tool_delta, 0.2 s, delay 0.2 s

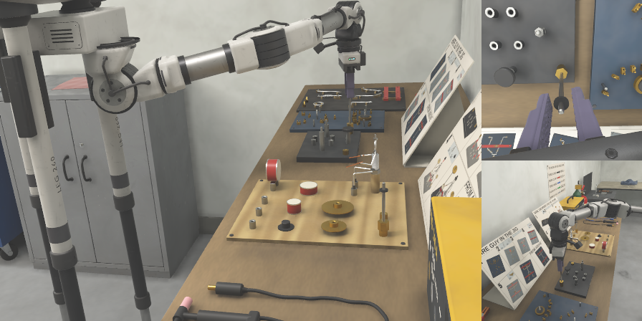R 285 388 1567, 1 100 0, 4 0 100, 24. Base. Camera 521, -3 34 94, 100 8 0

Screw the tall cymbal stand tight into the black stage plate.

R499500500499500398500
